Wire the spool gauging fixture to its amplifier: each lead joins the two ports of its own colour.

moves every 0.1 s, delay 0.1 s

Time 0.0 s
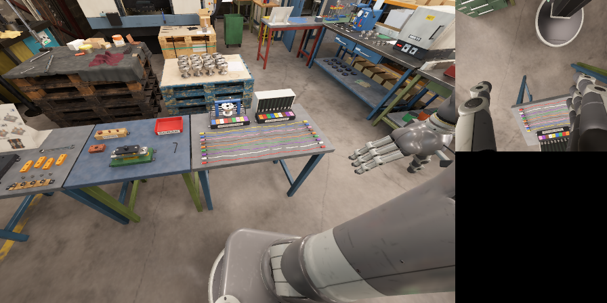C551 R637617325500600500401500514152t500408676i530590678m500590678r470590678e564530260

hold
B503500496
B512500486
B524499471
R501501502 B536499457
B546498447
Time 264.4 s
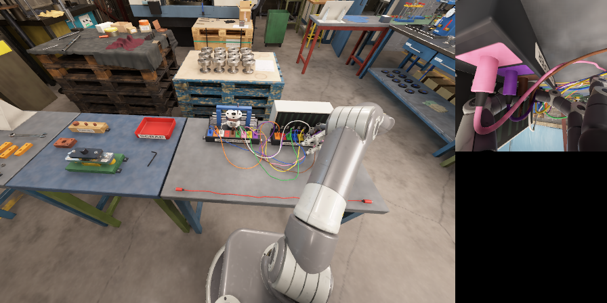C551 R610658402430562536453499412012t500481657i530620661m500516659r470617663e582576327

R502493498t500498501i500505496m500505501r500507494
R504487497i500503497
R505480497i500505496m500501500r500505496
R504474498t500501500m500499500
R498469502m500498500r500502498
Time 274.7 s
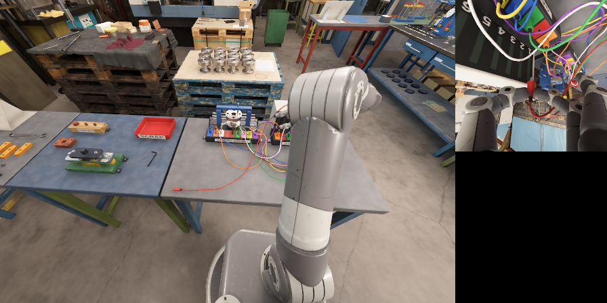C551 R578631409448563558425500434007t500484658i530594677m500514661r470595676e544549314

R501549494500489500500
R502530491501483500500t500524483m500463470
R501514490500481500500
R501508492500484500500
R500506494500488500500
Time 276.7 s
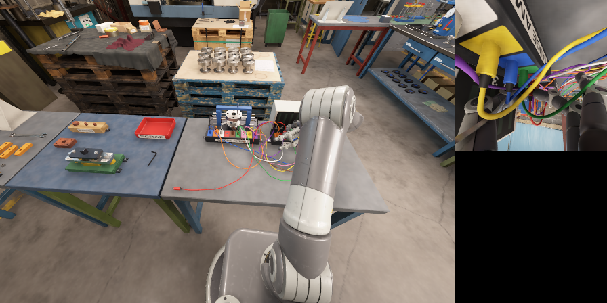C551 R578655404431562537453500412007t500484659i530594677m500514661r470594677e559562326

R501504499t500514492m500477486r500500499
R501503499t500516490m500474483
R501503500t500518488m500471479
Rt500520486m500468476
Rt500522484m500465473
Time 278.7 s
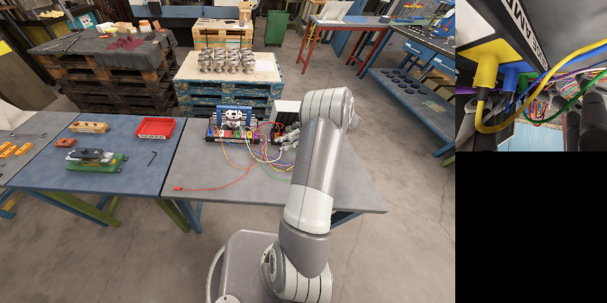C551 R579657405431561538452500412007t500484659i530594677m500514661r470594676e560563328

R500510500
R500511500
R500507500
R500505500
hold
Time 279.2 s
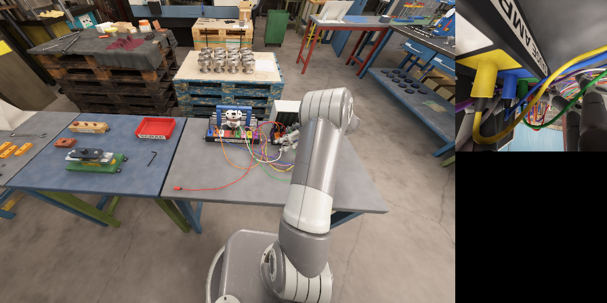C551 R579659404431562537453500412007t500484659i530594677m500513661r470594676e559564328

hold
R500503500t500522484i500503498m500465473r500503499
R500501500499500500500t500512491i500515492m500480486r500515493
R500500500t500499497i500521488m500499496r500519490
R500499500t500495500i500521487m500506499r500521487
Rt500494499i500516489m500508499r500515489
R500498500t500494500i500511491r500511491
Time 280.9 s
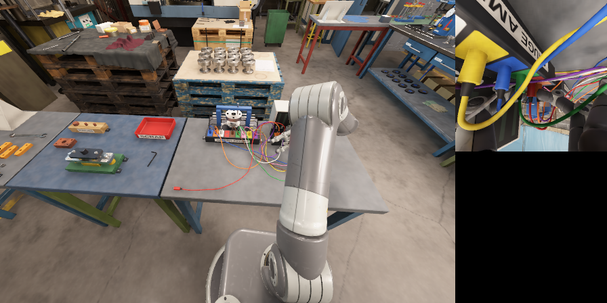C551 R577657405439565546440500420019t500478658i530625657m500520660r470621661e551560325

Rt500505500m500495500
R501500499m500495500
R502501499t500501500m500495500
Rt500507496i500496503m500487493r500502498
Rt500517489i500493506m500474482r500499501
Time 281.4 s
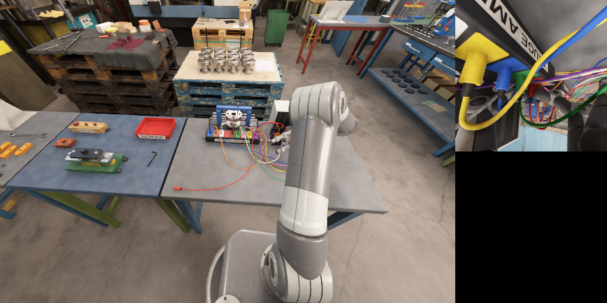C551 R577657405439565546440500420010t500482658i530624657m500515660r470620661e551560325

Rt500524484i500493506m500465472r500495504
Rt500522485i500492506m500466473r500493505
R499500501i500492506m500465473r500493505
R498500502t500522485i500492506r500492505
R498501502i500492505r500492505
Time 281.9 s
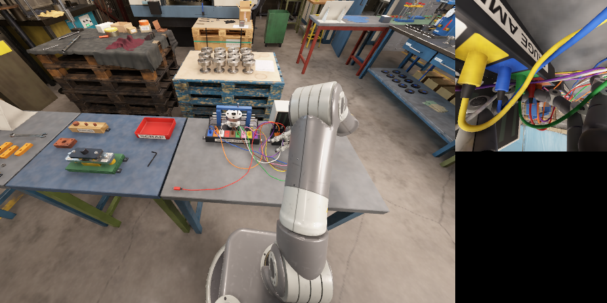C551 R577657405439565546440500420008t500484657i530612667m500515660r470611668e551560326

R498503502i500492505r500492505
R498504501i500492505m500464473r500492505
R498506501i500492505
R498507502i500492504r500496502
R498509501
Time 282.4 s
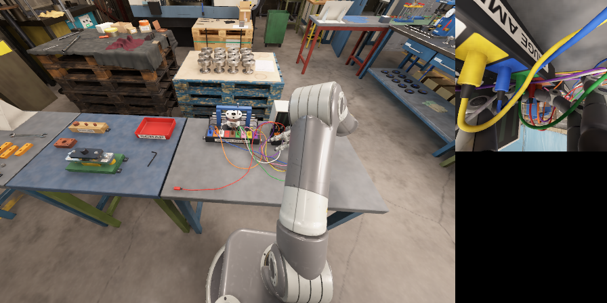C551 R577658406439565546440500420008t500484657i530601673m500515660r470601674e551560326

R498510501
R498511501i500497501r500498501
R498513501
R498514501
R498510502
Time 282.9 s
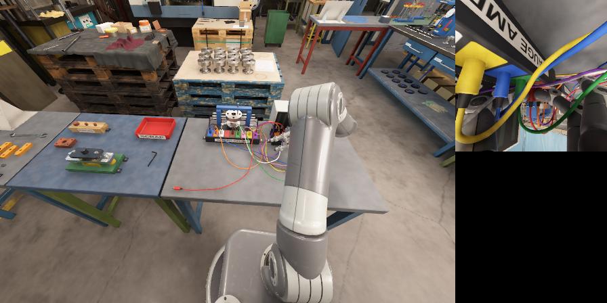C551 R577660405439565546440500420008t500484657i530595676m500515660r470598675e551561327

R498509502
hold
hold
hold
hold
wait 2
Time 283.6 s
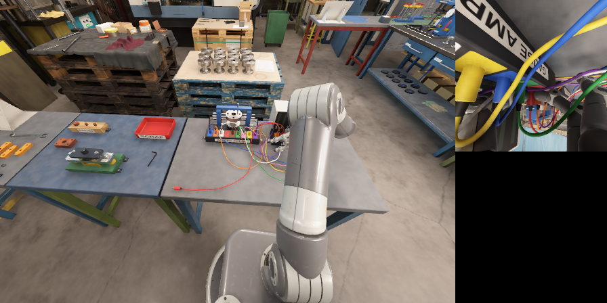C551 R577661405440565546439500420008t500484657i530595676m500515660r470598675e551561327

hold
hold
hold
hold
hold
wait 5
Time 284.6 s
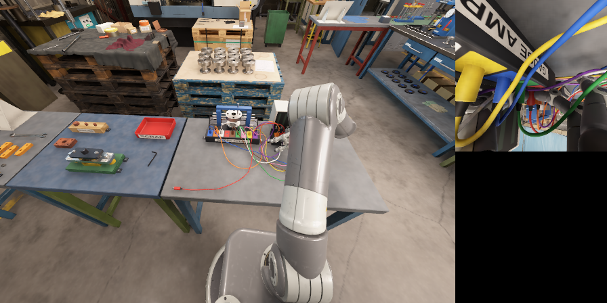C551 R577661405440565546440500420008t500484657i530595676m500515660r470598675e551561327

hold
hold
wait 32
R498504502t500521486m500465474
R499502502t500515491i500509496m500474483r500507496
R499501501500500500500t500503497i500520489m500491494r500516491
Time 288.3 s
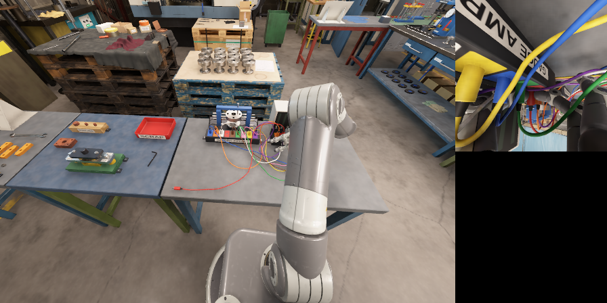C551 R577661405440565546440500420008t500484657i530595676m500515660r470598675e551561327

R500500501t500495501i500527482m500504500r500523484
Rt500494501i500521485m500506500r500519486
R500499501t500493501m500506501
R499497501499501498500t500494501m500505501r500508493
R499495501497502496500m500501500
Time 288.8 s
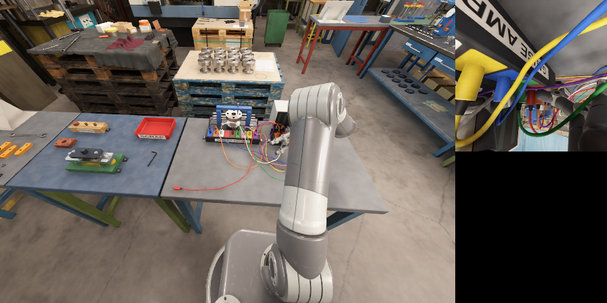C551 R577660405440565546440500420016t500480657i530624657m500519660r470621660e551561326

R499494500494503494500t500497501m500499500r500502498
R499494500492505491500t500501500
R499495500491505489500r500502498
R498496500490505489500t500502500
R500498501491505490500r500503497
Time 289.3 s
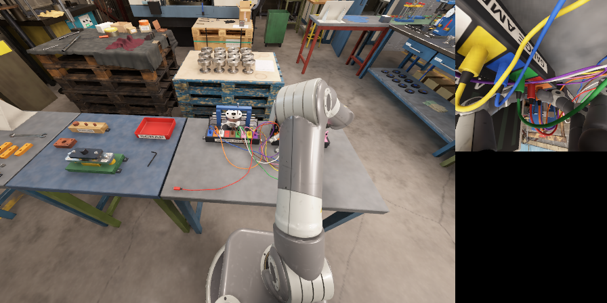C551 R577658405455579540434500425019t500477658i530625657m500520660r470623659e538557323

R500499501493504491500
R500500500495503494500
R500500500497502496500
hold
R499500500499500500500
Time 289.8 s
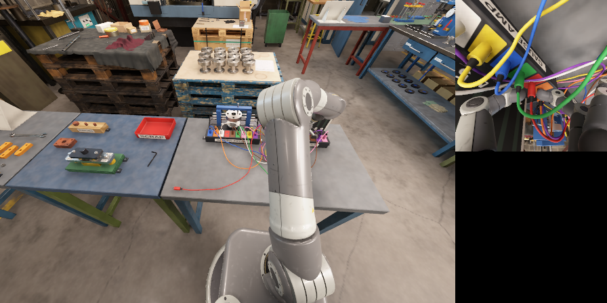C551 R578657405467588534429501429019t500478658i530625657m500520660r470622659e531557323

hold
hold
Rt500504500m500496500r500502498
R499500501t500505500m500495500
Rm500495500
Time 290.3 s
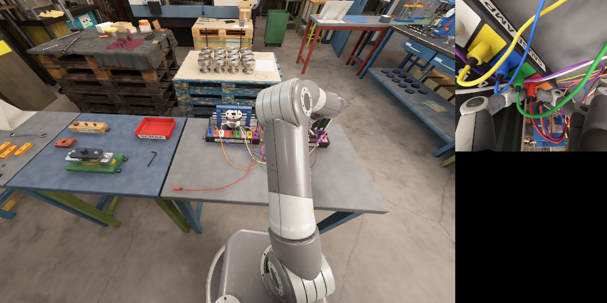C551 R577657405467588533429500429015t500479658i530625657m500518660r470622660e531558323

R499501501t500504500m500500501r500503497
Rt500507496i500498502m500487493r500502498
Rt500515490i500495505m500474482r500498501
R499500500t500520485i500491508m500465473r500495504
Ri500491507r500493505
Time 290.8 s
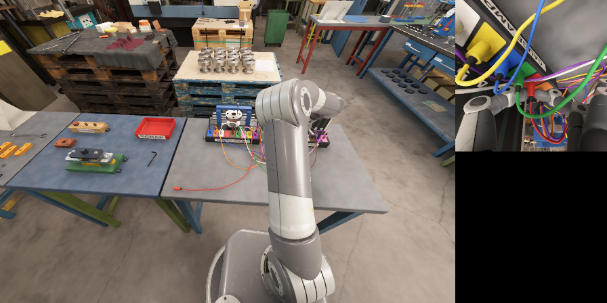C551 R577658405467588533429500429008t500484657i530621660m500515659r470617663e531558323

R500498500t500521486i500492506m500465474r500495504
R501497500i500492506r500497502
R501496499i500492505
R501496499i500492505r500499500
R502496499
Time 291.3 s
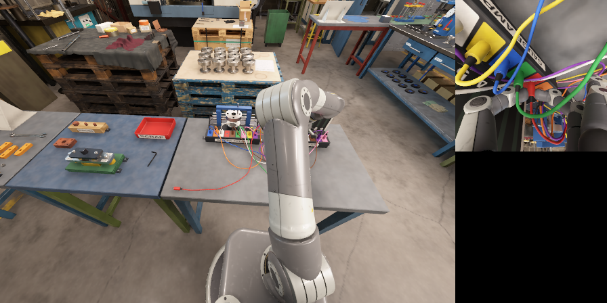C551 R577657405467588533429500429008t500484657i530608670m500515660r470606671e531558323

Ri500494503
R501496499
Ri500495503
Ri500495502m500465472
hold
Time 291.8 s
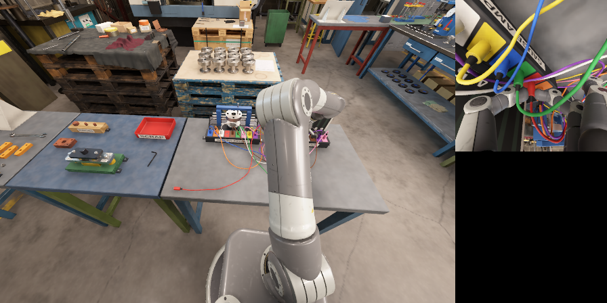C551 R577657405466588534429500429008t500484657i530601674m500515660r470602674e531557323

hold
Ri500497501
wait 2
R501499499
R501498499
hold
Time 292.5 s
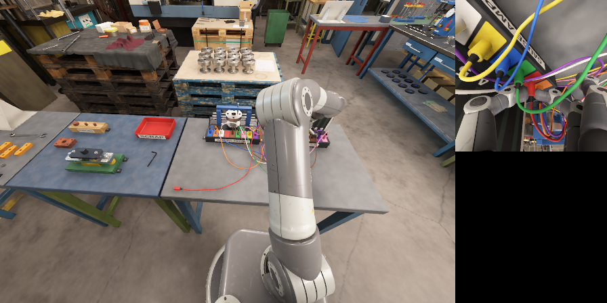C551 R577656405467588534429500429008t500484657i530595676m500515660r470602674e531557322

R500500500
R498500501
R496500501
R496500501
R497500501
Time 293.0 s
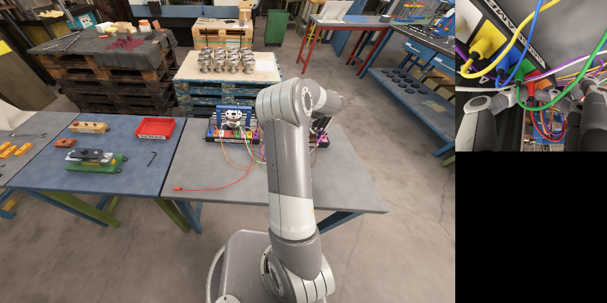C551 R576656405467588534429500429008t500484657i530595676m500515660r470602674e531557322

R498500501
R499500501
hold
hold
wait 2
R502500499501500501500
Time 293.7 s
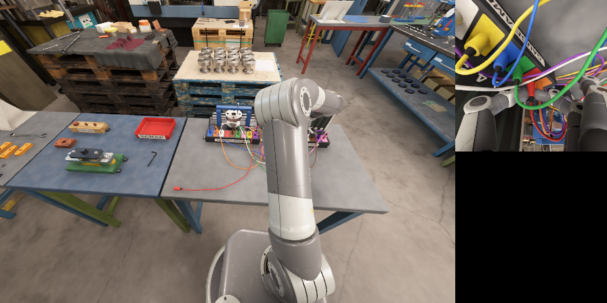C551 R576656406467588533429500429008t500484657i530595676m500515660r470602674e530557322

R503500498501500503500
R504500498501500504500
R504500498502499503500
R502500498
R501501499500500501500
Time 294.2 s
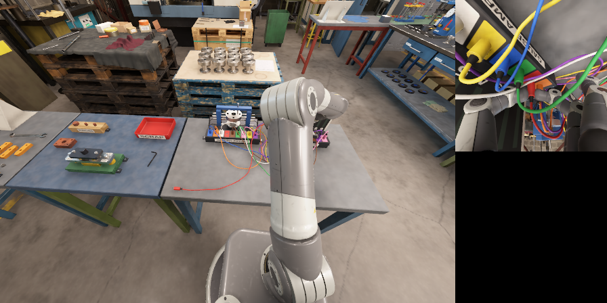C551 R577656405462586535430499429008t500484657i530595676m500515660r470602674e534557322

R500502500t500522485m500464472
R500503500
R500503500
R500503500
R500503500
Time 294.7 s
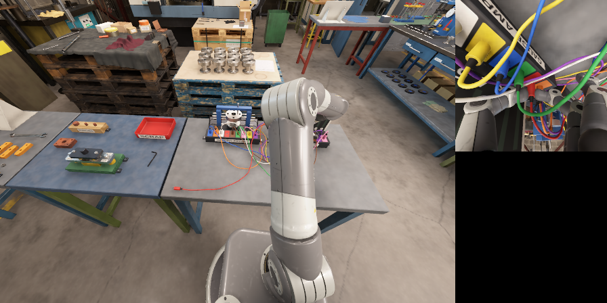C551 R577657405462586535430498429008t500484657i530595676m500515660r470602674e534557323

R500503499
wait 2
R500504499
R501505499
R501506499
R500507499
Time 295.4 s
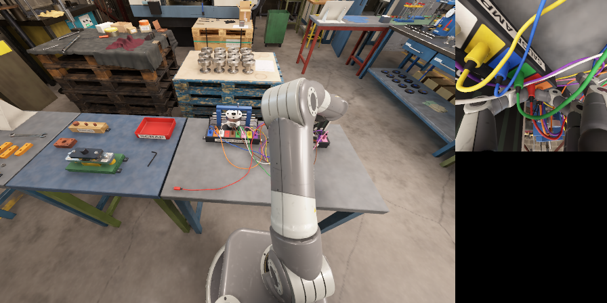C551 R577657405462585535430498429008t500484657i530595676m500515660r470602674e535558324

R500508499
R500508499
R500507499
R500509499
R500510500
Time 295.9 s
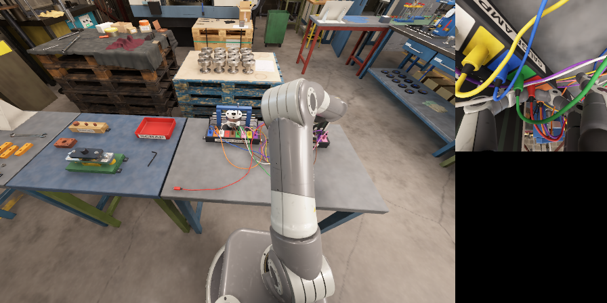C551 R578659405462585536430498429008t500484657i530595676m500515660r470602674e535558324

R500511500
hold
R500511499
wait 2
R500508500t500520488i500503499m500466477r500508495
R500506500t500511494i500513493m500479488
R500505500t500499500i500521488m500497498r500516489
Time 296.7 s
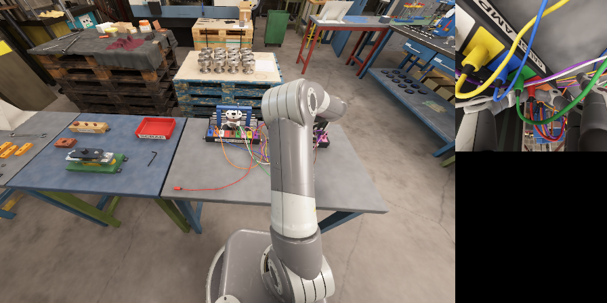C551 R578658405462585535430498429008t500484657i530599674m500515660r470605672e535558324

R500503500t500496501i500525483m500503500r500519485
R500502500t500495502i500518487m500504501r500515488
R500499500i500510492m500504501r500509492
R501493499t500497501
R502486498m500501500
